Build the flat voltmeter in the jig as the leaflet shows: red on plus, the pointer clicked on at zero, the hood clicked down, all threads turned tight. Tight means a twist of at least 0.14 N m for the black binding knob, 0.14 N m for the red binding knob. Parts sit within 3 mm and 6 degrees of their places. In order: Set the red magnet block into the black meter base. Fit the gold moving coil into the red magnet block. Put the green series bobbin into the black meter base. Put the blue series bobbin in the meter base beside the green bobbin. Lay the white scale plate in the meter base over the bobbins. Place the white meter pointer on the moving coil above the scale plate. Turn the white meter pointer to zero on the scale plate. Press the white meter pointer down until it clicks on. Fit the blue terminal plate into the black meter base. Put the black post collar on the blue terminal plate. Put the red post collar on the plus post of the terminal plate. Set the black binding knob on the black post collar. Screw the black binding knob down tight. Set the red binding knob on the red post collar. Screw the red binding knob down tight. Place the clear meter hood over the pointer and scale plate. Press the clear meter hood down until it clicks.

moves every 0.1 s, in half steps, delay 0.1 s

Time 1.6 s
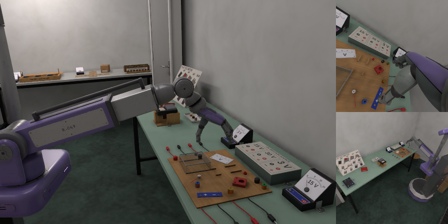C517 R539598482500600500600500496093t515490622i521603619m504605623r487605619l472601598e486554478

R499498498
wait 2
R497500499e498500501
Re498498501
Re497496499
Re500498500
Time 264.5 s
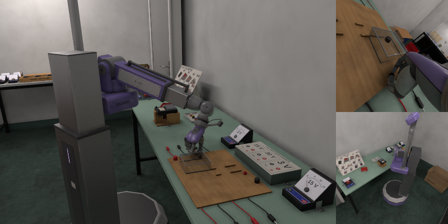C517 R529647546500600500431500428000t518535604i519558604m507536587r491531578l482532570e524588579

Rt500505498i500496498m500498496r500499496
R499496503m500498496r500499496l502499496
R499492503m500498496r500499496l502500496
R500488500i501495497m500498496r500499496l501500496
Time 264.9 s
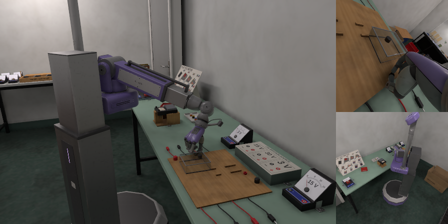C517 R529646546500600500431500428000t518536604i519558604m507534581r492530574l483531565e524588579

R500480500m500499496r500499496l501500497
R500476500m500499496r500499496l500500497
R498476501m500499496r500499496
R498482501501500502500
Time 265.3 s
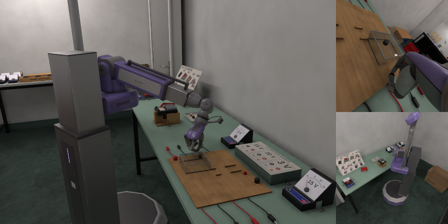C517 R529642546500600500431500428000t518536605i519558604m507532576r492529569l483531560e524584579

Rm500500497r500500497l500500499
R501496502
hold
Rm500501499r500501498
hold
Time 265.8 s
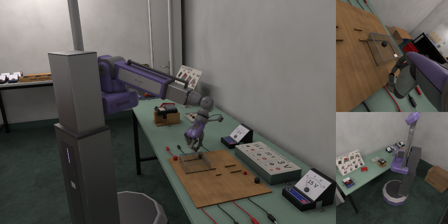C517 R529641546500600500431500428000t518536605i519558604m507533573r492529567l483531559e524583579

hold
R501490508499496498500r500500497
R503480521499490498500
R506464539500484500500
R511450554500478500500
R518434575500470500500
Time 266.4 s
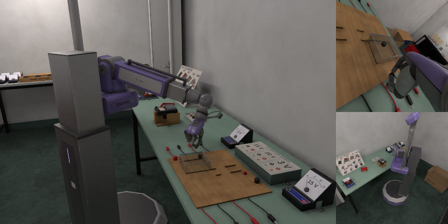C517 R530636551500600500437500422000t518536605i519558604m507533573r492529565l483531559e522577587

R524424592500464500500
R530428607500460500500
R536442615502460499500
R542464624502460499500
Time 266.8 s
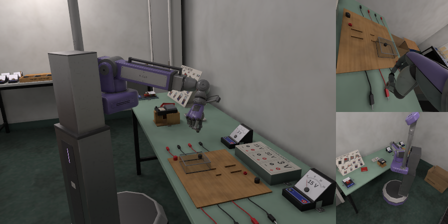C517 R536621571500600499459499409000t518536605i519558604m507533573r492529565l483531559e519566607

R545482629502460499500
R545496633502462499500
R541502635502462499500
R534504638503462501500
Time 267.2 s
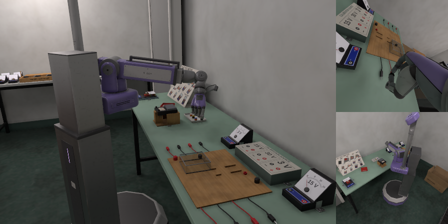C517 R544618597500600500486500401000t518536605i519558604m507533573r492529565l483531559e520564629

R526504637503464501500
R518502637502464499500
R509500638502464499500
R499500641502466499500
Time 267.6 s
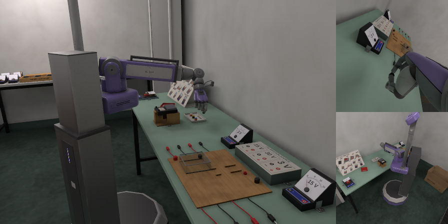C517 R549618625500600499512499401000t518536605i519558604m507533573r492529565l483531559e517564651

R491502640503468501500
R482502640503468501500
R474500637503468501500
R464500635503468501500
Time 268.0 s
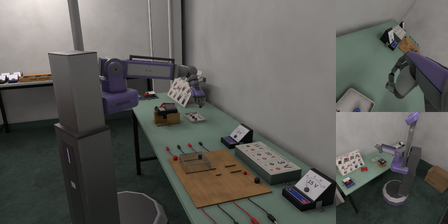C517 R547618654500600499534499406000t518536605i519558604m507533573r492529565l483531559e510564671

R457500633503468501500
R451502630503468501500
R446502629503468501500
R440500626503466501500
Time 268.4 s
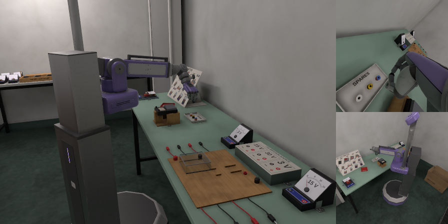C517 R537618681500600499555499416000t518536605i519558604m507533573r492529565l483531559e498564690

R433500624503464501500
R430500621503464501500
R428502618503464501500
R425500617503464501500
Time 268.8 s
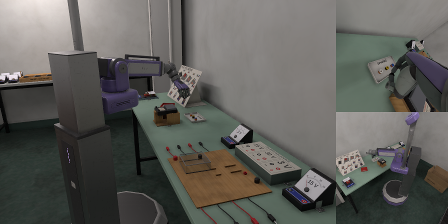C517 R524618706500600499574499432000t518536605i519558604m507533573r492529565l483531559e483564705

R423500616503462501500
R423500618503462501500
R423500616501462502500
R423500616501460502500
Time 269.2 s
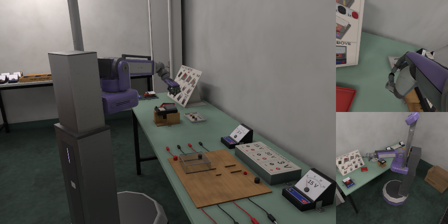C517 R508618730501600499589499454000t518536605i519558604m507533573r492529565l483531559e468564720

R423500616503458503500
R424500615503456503500
R424500615501454502500
R423500616501452502500t500505496i501496498
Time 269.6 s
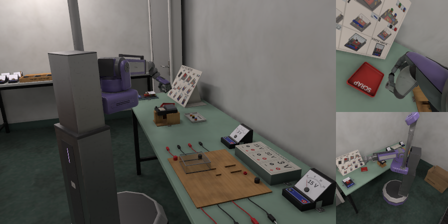C517 R492618754500600499598499483000t518536605i519558604m507533573r492529565l483531559e454565734

R423500616503448501500
R424498615503444501500
R424498615503442501500
R423504616502440504500
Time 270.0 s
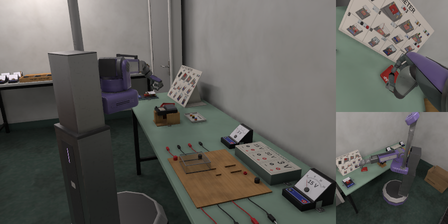C517 R476618778501600499598499520000t518536604i519559604m507533573r492529565l483531559e443565746

R420510615502436504500
R421518612503430501500
R422528610503428501500
R423536607503426501500
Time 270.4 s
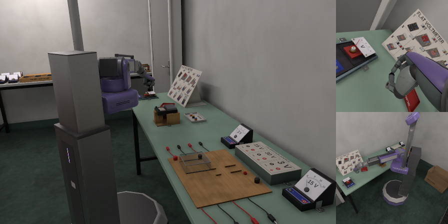C517 R459621802501600499579500562000t518536604i519559604m507533573r492529565l483531559e436568759

R425540606503426503500
R428546604503428503500
R434548598501432502500
R445544584503442501500
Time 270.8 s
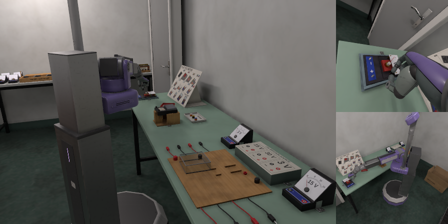C517 R444630823501600499538501592000t518536604i519559604m507533573r492529565l483531559e434576774

R457536570503452503500t500503498
R471526548502466504500
R483518530501478502500
R493508514
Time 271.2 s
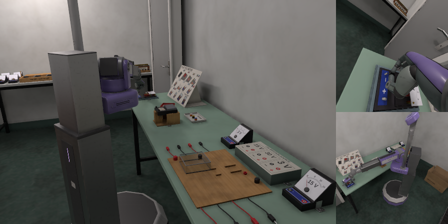C517 R435637836500600499508501600000t518536604i519559604m507533573r492529565l483531559e435581784

hold
hold
hold
hold
hold
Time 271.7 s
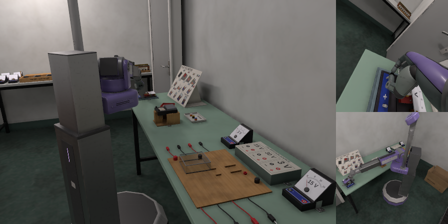C517 R435638837500600500506500600000t518536604i519559604m507533573r492529565l483531559e435582785

hold
R500496496
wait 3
R501500497
R501502497
R501506497
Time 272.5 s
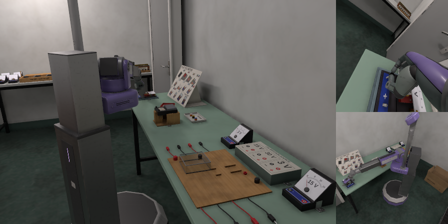C517 R435638837500600500506500600000t518536604i519559604m507533573r492529565l483531559e435582784

R501506497
R501506497i501494497
R501506497
R498506496
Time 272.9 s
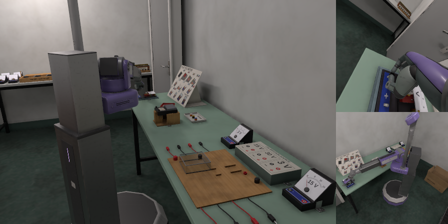C517 R435639837500600500506500600000t518536604i519558604m507533573r492529565l483531559e435584784

R498506496
R499506498
R502508499503500501500
R501508497
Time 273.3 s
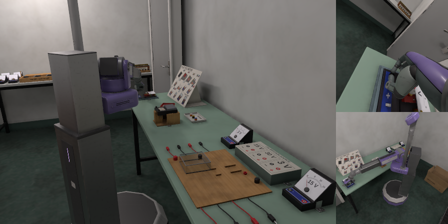C517 R434641837500600500506500600000t518536604i519558604m507533573r492529565l483531559e435585784

R501504497
R499500498
hold
hold
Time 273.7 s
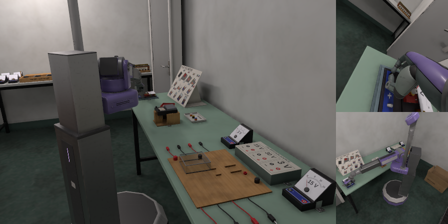C517 R435643837500600501506499600000t518536604i519558604m507533573r492529565l483531559e435586784

hold
Rt500502499i500497498r500500499
Rt501500500i500499500r500500501l501500500
Rt500499500i500501500r499500500l499500500
Rr500500499l499500500
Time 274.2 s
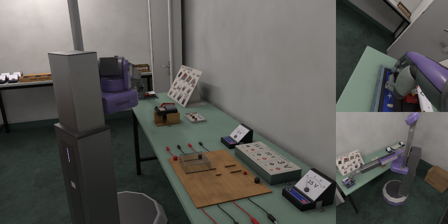C517 R435642837500600501506499600000t519536604i519558604m507533573r492529566l483531558e435586784

Rt500498500i500502500r500500499l500500501
Rt499495501i499505501m500501506r500500504l501500506
R501498497t499497500m500502510r500499506l500501505
Ri499503500m499502510r499502509l500501507
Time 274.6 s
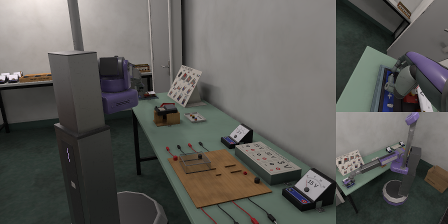C517 R435643837500600501506499600001t518532605i518563605m507534578r492529569l482530562e435586784

Rm499502507l500501504
Rr499502506l500501506
R499496498m500501503l500501502
R499492498m500501502l500501502
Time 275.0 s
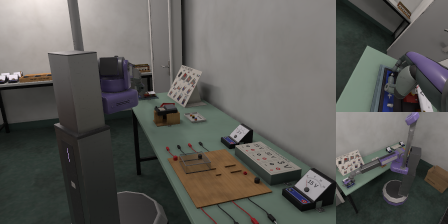C517 R435643837500600501506499600003t517532604i518564605m506535585r491531577l482532568e435586784

R501482497l500501502
R501470497
R502456499
R500444500
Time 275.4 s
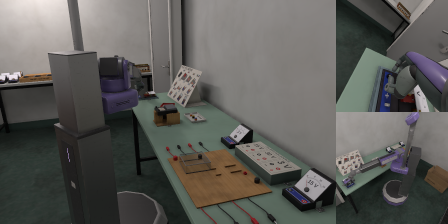C517 R435637837500600501506499600003t517532604i518564605m506536586r491531578l482533570e435582784

R499446498
R499460498
R501474497
hold
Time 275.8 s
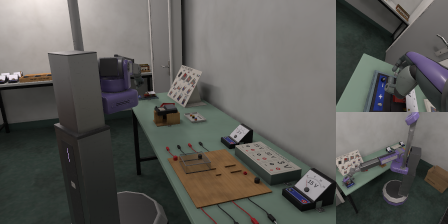C517 R435629837500600501506499600003t517532604i518564605m506536586r491531578l482533570e435575784

hold
hold
R508496488500504500500t500497500i499502500
R518494477498510501500
R533490457500520500500i500502500
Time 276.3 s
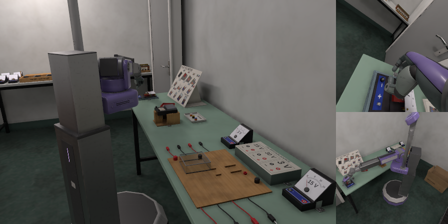C517 R436628836500600500508500600005t517530604i518565605m506536586r491531578l482533570e436574782

R546486442500528500500
R563482421500536500500
R576478407499544498500
R585478396499550498500
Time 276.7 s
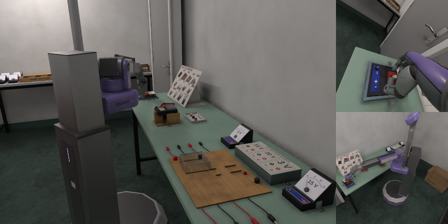C517 R446626823499600501529500596007t517529604i518566605m506536587r491531578l482533570e440571767

R590478394499552498500
R594480392498550501500
R593480395498548501500
R592484393497548499500
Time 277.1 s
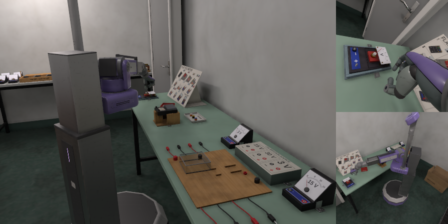C517 R465622801499600500560500580007t517529604i518566605m506536587r491531578l482533570e448567750

R594488392499548498500
R592494393499544498500
R594496392499542498500
R593498390497542499500
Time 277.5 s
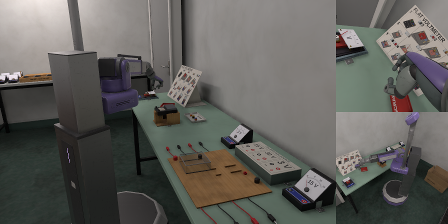C517 R484620780499600501583500556007t517529604i518566605m506536587r491531578l482533570e457566735

R593498390497540499500
R593500390497538499500
R591500391499536498500
R592500388497536499500
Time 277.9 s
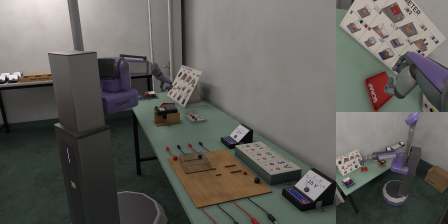C517 R503620758499600501595500532007t517529604i518566605m506536587r491531578l482533570e469566721

R590498387497536499500
R590498387497534499500
R589500386499532498500
R587500386499532498500
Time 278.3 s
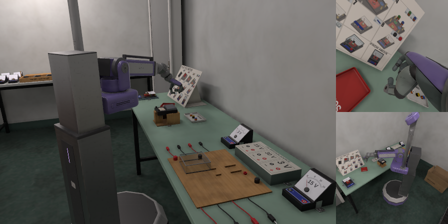C517 R521620735499600500600501508007t517529604i518566605m506536587r491531578l482533570e481566707

R584500385499532498500
R583498386497532499500
R581498383498532501500
R578498380498532501500
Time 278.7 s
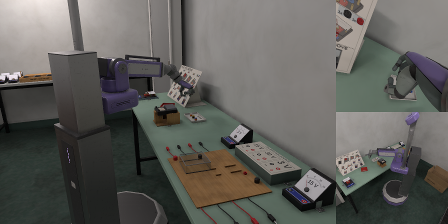C517 R538620712500600501599500485007t517529604i518566605m506536587r491531578l482533570e494566693

R573500375499530498500
R566500374499530498500
R562500369497528499500
R556498370497526499500
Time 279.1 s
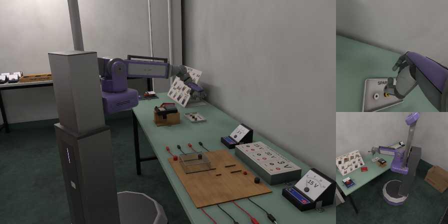C517 R552620687500600501594501465007t517529604i518566605m506536587r491531578l482533570e506566677

R549498366497524499500
R544498364497524499500
R538500360497524499500
R533500363500524500500
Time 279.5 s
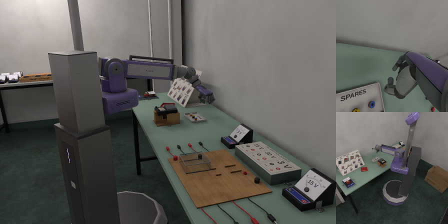C517 R562620660500600500586500449007t517529604i518566605m506536587r491531578l481533570e514566659

R527500361500524500500
R523498360497524499500
R520498359497526499500
R518498360497528499500
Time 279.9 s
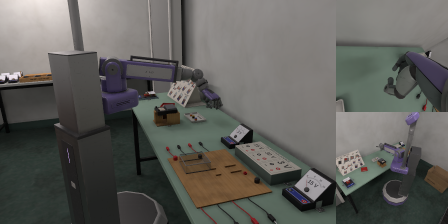C517 R568620631500600501576501435007t517529604i518566605m506536587r491531578l481533570e520566640

R518500358498530501500
R515500357498532501500
R512498356498534501500
R509498358497534499500
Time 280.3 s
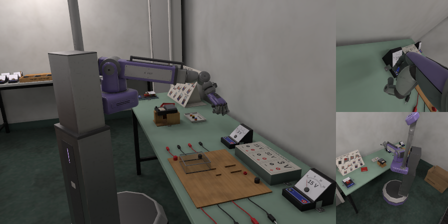C517 R571620603500600501561501421007t517529604i518566605m506536587r491531578l481533570e527566621

R508502356497536499500
R506510357498538501500
R504516358498538501500
R503520360498538501500
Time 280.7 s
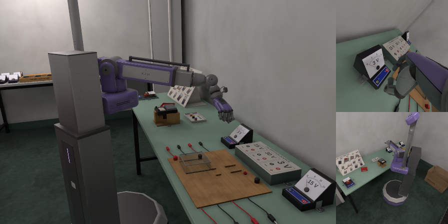C517 R572621574500600501538501408007t517529604i518566605m506536587r491531578l481533570e535567600

R503524360498540501500
R503526360498542501500
R503530360498542501500
R503532360497544499500
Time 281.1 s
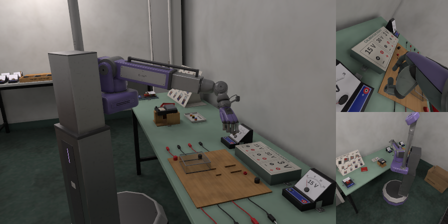C517 R573626545500600501511501401007t517529604i518566605m506536587r491531578l481533570e544572578

R504532362498544501500
R506532368498542501500
R506532372498542501500
R504526393498536501500
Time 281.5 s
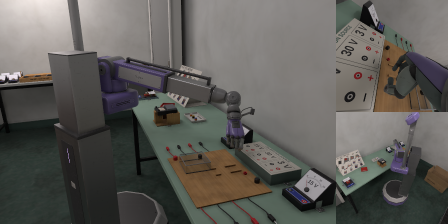C517 R574633517500600501481501402007t517529604i518566605m506536587r491531578l481533570e555579554

R504522411498530501500
R503514439498520501500
R502508462498514501500
R502502484
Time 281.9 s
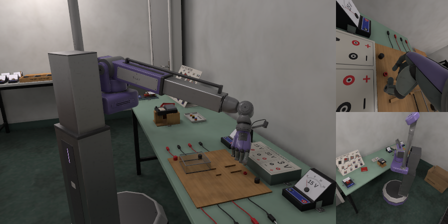C517 R575638501500600501462500407007t517529604i518566605m506536587r491531578l481533570e562582540

hold
R498498501499500498500
hold
hold
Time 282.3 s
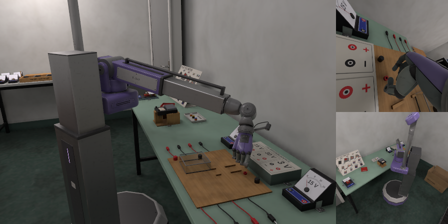C517 R575638499500600500460500408007t517529604i518566605m506536587r491531578l481533570e562583540

hold
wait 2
R498498505
hold
hold
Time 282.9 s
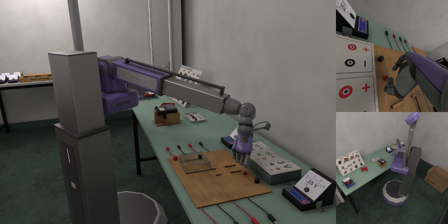C517 R575638500500600500460500408007t517529604i518566605m506536587r491531578l481533570e561583540

hold
R498502501
R498510501
R498520501
R501528502
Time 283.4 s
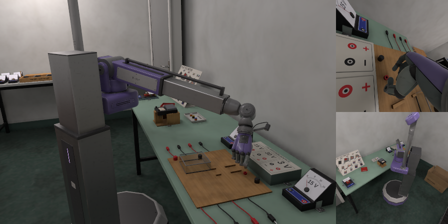C517 R575640500500600500460500408007t517529604i518566605m506536587r491531578l481533570e561585540

R501530502
R499526503
R498516501
R498508501
